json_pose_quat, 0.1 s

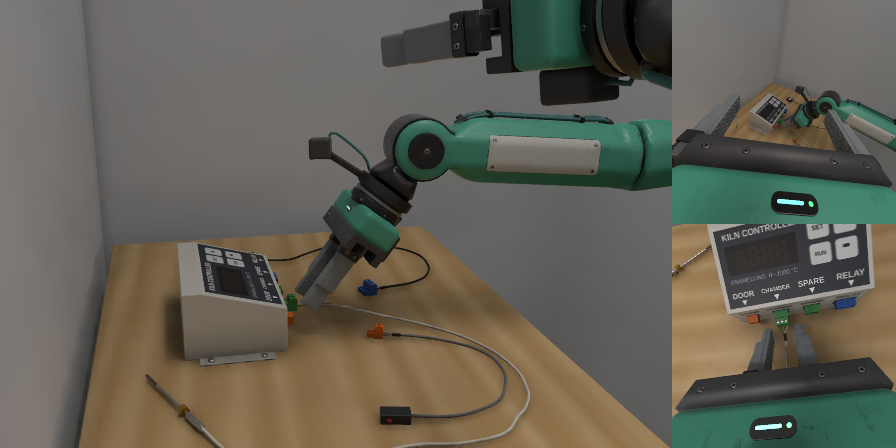R 588 -228 891, 60 0 -80, 0 -100 0, 27. L 533 54 1189, 36 -91 -18, -93 -37 0, 110. Camera 742 556 1225, -22 -93 -30, -97 23 1
{"right": {"position": [0.588, -0.228, 0.891], "rotation": [0.001, -0.949, 0.001, -0.314], "gripper": 0.027}, "left": {"position": [0.533, 0.054, 1.189], "rotation": [0.361, 0.636, -0.431, 0.529], "gripper": 0.110}}

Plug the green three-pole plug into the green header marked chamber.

{"right": {"position": [0.573, -0.225, 0.916]}, "left": {"rotation": [0.360, 0.635, -0.432, 0.530]}}
